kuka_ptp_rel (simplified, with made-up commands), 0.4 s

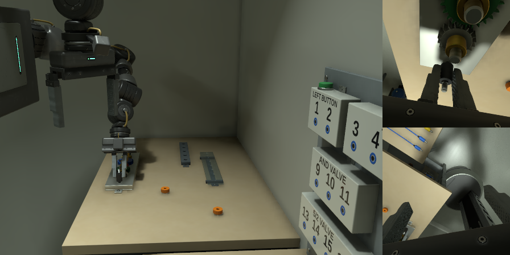R joints 131 33 -113 128 -70 28 -141, 419 -223 356, 0 0 -100, -59 -80 0, 110. L joints 70 56 -109 126 -39 -18 60, 355 216 47, 5 -46 -89, 99 11 0, 18. Torso joints 835. Base. Camera 654 -881 517, -5 96 -27, 100 6 0

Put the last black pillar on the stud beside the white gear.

R: PTP_REL {A1 -0.05, A2 -0.04, A3 -0.04, A4 -0.14, A5 -0.01, A6 0.00, A7 -0.12}
L: PTP_REL {A1 -0.66, A2 -0.16, A3 0.00, A4 -0.68, A5 0.49, A6 0.00, A7 -0.72}
L: GRIP(0.0)
